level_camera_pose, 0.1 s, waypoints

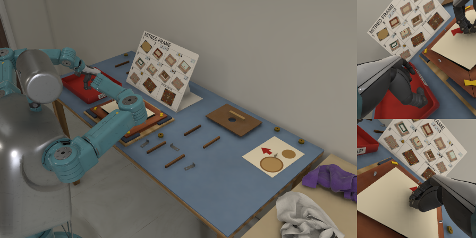R -248 915 1368, 3 100 7, 76 -7 64, 0, tips 15 39 124, 24 52 126, 6 54 125. L -414 891 1511, 0 100 0, -78 0 -62, 27, tips 16 -17 106, 16 -77 108, 6 -43 74. Base. Camera 973, 0 58 81, 100 0 0
R438729592503600507576493564000t500500500i500500500m500500500 L396723628500600500422500438027t500500500i500500500m500500500 B500500500

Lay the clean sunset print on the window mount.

R438731592502600508577494563000t501510497i498494498m500497499 L397723628500600500422499438028i499500500m500500499 B499500500
